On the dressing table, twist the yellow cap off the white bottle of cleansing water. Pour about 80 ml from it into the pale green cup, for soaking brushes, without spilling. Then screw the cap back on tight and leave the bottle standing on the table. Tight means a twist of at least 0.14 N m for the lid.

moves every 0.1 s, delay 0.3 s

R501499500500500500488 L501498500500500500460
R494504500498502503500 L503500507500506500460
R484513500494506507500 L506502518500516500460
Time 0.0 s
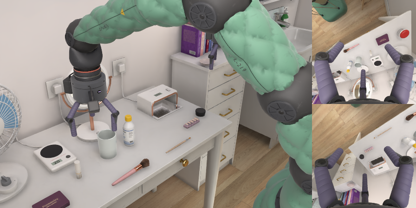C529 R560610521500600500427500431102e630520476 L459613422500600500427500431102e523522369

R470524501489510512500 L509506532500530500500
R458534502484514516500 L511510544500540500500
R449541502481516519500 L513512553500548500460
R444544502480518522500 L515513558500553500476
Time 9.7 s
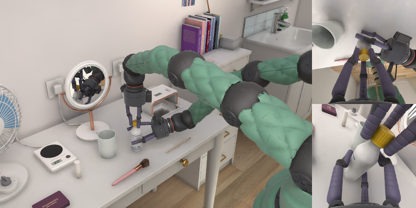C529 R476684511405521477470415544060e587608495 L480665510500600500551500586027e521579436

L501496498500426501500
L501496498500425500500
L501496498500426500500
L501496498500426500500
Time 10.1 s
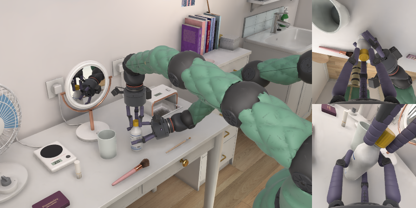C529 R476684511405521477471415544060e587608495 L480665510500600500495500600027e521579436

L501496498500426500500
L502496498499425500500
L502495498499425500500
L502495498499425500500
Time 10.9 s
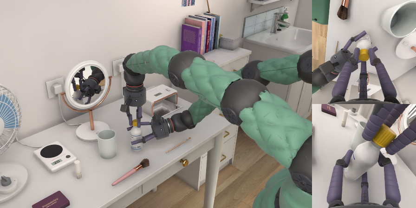C529 R476684511405521477471415544060e587607495 L480665510500600500401500488026e521578436

L502495498500425499500e499505503
L502495498500425499500e499504502
L502495498500426499500
L502495499500426499500
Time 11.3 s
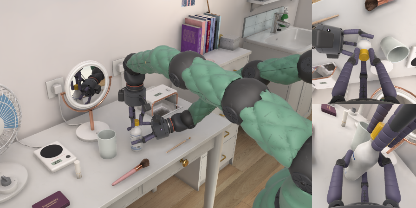C529 R476684511405521477471415544060e587607495 L480665510499600500455500411026e521578436

L502494499500426499500
L502494499500425500500
R500500499 L502494498500429500500
L502495498500450500500
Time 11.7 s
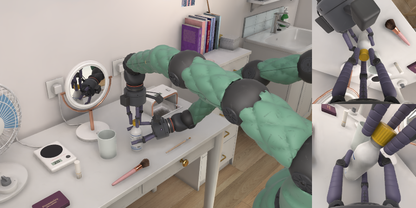C529 R476684511405521477470415544060e587607495 L480665510499600500540500408026e521578436

L501495498501474499500
hold
L501499499500498500500
L501499499
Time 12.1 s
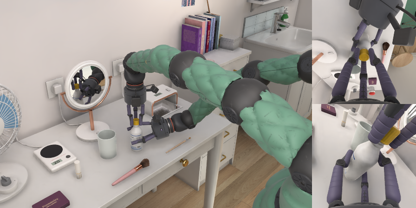C529 R476684512405521477471415544060e587607495 L480663510499600500594500466026e522578436

hold
hold
R500499499 L501489498
L501478497
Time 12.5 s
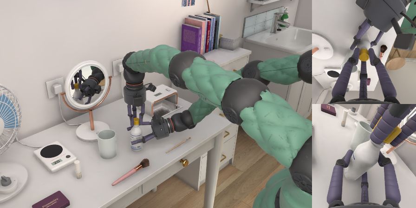C529 R476684512405521478471415544060e587607495 L480663510500600500596500473026e521579436

L502465491
R500497498 L502461482
R499489497499500500500 L503468466
R498479495498500499500 L504479450
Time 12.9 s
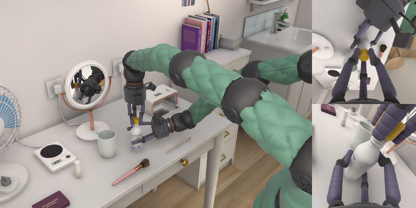C529 R476684512405521478471415544060e587607495 L480661510500600500596500473026e522577436

R496471493493502496500 L506490437
R495470490488503491500 L507493430
R492473485483505487500 L507494430
R489476481480506485500 L506495434
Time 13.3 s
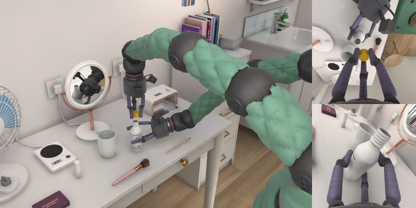C529 R476683511405521477470416545060e586605495 L481651504499600500596501473026e520562427

R487480477479506484500 L505496442
R486483475478506484500 L505497453
R485486474478506484500 L504497468
R485489472478507484500
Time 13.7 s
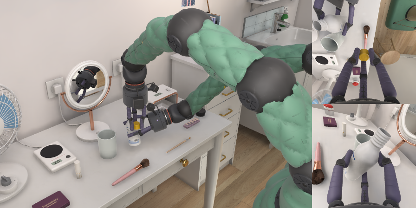C529 R473673507407529478463429560060e585593494 L482649478499600500596501473026e519546409

R484492472478507484500 L501498494
R484494472479507484500
R485498473480506485500
R487500474481506486500
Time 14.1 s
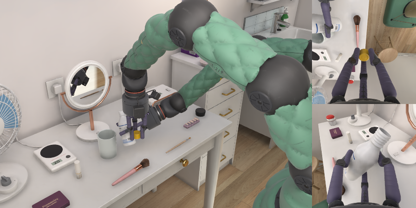C529 R467669498412540475457455579060e581584490 L483648465500600500596500473026e519540400

R490502478483505488500
R492502482486504490500
R495501489491502494500
R498500494495501497500
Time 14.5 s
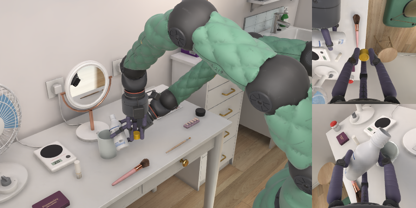C529 R461668489418549471458483589060e575581485 L483649465500600500596500473026e519540400

hold
hold
R502497500
hold
